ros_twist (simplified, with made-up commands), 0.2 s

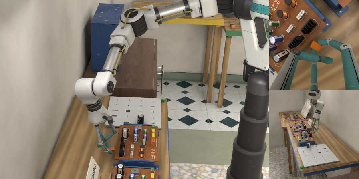R 539 -312 39, -27 16 -95, 81 -49 -31, 40, tips 0 46 164, 17 8 203, -13 7 202. Base. Camera 1445 790 1033, -61 -65 -45, -74 67 2

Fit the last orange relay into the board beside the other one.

twist: {linear: {x: -0.026, y: -0.023, z: 0.246}, angular: {x: 0.00, y: 0.00, z: 0.00}}
gripper: {position: 0.025}
thumb: {thumb_x: 0.000, thumb_y: 0.000, thumb_z: 0.000}
index: {index_x: -0.005, index_y: -0.003, index_z: -0.001}
middle: {middle_x: 0.000, middle_y: 0.000, middle_z: 0.000}
cmd_vel: {linear: {x: 0.000, y: 0.000}, angular: {z: 0.00}}
